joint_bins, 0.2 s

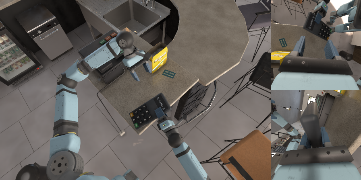R joints 54 6 -73 94 16 -10 -80, 539 237 138, 31 95 7, 46 -8 -89, 30. L joints 88 63 -57 98 122 -99 -48, 545 368 357, -2 -56 -83, -100 6 -2, 60. Torso joints 507. Camera 278 22 966, 26 43 -86, 75 -66 -10

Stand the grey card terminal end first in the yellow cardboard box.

145 129 120 128 124 133 122 1 137 128 132 123 141 128 143 163 128
